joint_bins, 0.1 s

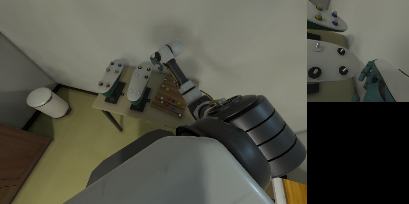R joints 16 26 94 29 -72 -4, 521 -373 194, 0 0 -100, 100 10 0, 18, tips 16 24 107, 17 70 108, 6 44 74, -10 41 65, -22 38 59. Torso joints 441. Base. Head -33 61. Camera 46 -41 785, 40 -26 -88, -54 -84 0

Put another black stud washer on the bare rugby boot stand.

120 137 122 144 139 115 48 128 128 128 128 128 128 128 128 128 128 128 128 128 128 128 128 128 128 128 128 128
